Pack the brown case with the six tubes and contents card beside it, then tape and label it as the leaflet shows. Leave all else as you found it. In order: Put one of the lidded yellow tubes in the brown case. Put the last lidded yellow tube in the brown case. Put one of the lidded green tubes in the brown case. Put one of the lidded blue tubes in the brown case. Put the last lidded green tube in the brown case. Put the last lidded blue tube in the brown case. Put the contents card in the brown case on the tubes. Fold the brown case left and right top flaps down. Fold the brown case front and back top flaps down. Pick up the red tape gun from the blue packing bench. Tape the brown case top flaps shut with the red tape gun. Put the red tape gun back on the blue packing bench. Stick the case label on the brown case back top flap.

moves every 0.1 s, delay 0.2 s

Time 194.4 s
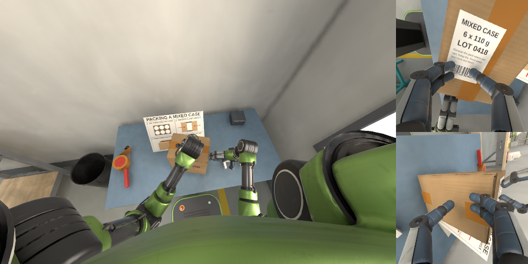C559 R524698321417556508444417505029t500476645i512522647m488523647e547657232 L494682325501600500495500600028t500523646i512478647m488478647e446660244

R543488509500510499500 L464481516515502497500i500487499
R545485509500515499500 L451493518521503496500t500506500i500495499
R541485508500517499500 L441499515525503496500
R534487505500516500500 L437496511528502497500
R523491503500511500500 L438488504530500498500
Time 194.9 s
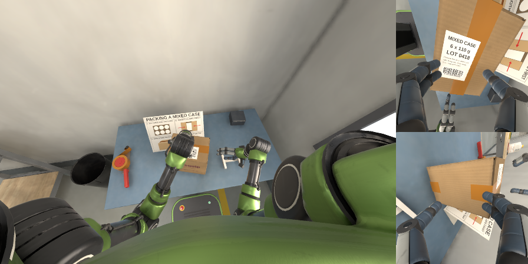C559 R540694324419556516445417511077t500452646i512546647m488546647e543658237 L484673330505599514498487599079t500549645i512452647m488453647e441660239

R513495501500507500500 L440480497531499499500
R506498500 L444472490531497500500
L449466485530496501500
L459467483525496501500
L469471484520496502500
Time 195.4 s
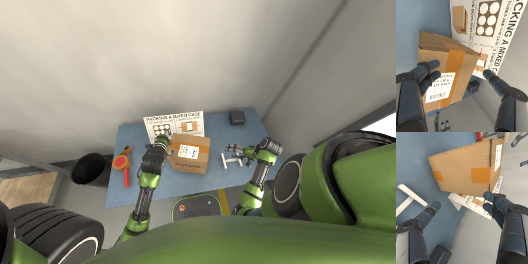C559 R550690326422556528448417519079t500451646i512547647m488547647e542658240 L459668334510585552497448585080t500549645i512452646m488452647e434655210

L480480489513497501500
L488488494508498501500
hold
L497498499
R500500500
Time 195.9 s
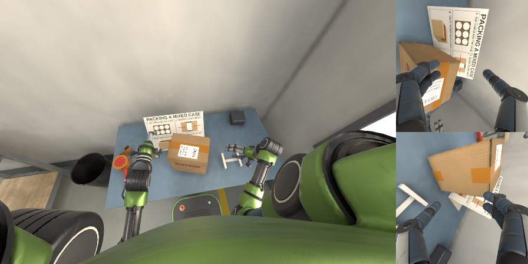C559 R550690326422556529448417519079t500451646i512547647m488547647e542658240 L446657330506568573494427568080t500549645i512452646m488452647e438648193

hold
L500500499
hold
hold
hold
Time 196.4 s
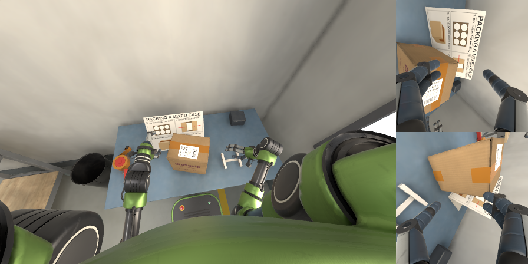C559 R550690326422556529448417519079t500451646i512547647m488547647e542658240 L445656330506567574494426567080t500549645i512452646m488452647e438647192

hold
hold
hold
hold
hold
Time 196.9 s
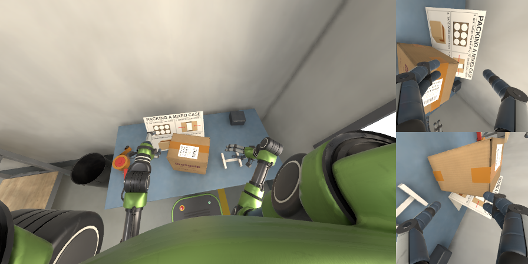C559 R550690326422556529448417519079t500451646i512547647m488547647e542658240 L445656329506567574494426567080t500549645i512452646m488452647e438647192

done
